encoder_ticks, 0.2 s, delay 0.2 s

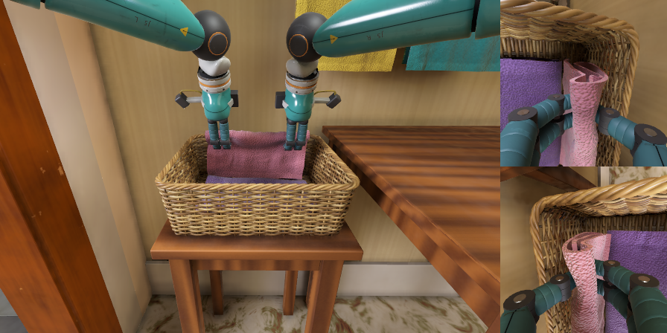R joints 99 35 -72 61 -120 66 52, 726 -98 784, 45 -2 -89, -89 -1 -45, 3, tips 0 -10 143, 12 10 145, -12 10 146. L joints 107 33 -87 59 -109 59 56, 724 65 786, 45 -1 -89, 89 -1 45, 5, tips 0 13 143, 12 -9 144, -12 -9 144. Torso joints 395. Base. Head 0 24. Camera 190 0 955, 91 0 -41, 0 -100 0
3176,2450,1230,2740,683,2799,2644,3,0,-10,143,12,10,145,-12,10,146,3266,2425,1061,2715,811,2715,2690,5,0,13,143,12,-9,144,-12,-9,144,395,0,0,2048,2049,2321

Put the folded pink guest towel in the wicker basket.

3157,2462,1228,2782,691,2818,2663,0,0,9,133,12,-6,137,-12,-7,138,3252,2438,1058,2759,816,2729,2711,0,0,-6,133,12,5,138,-12,5,138,395,0,0,2048,2049,2321
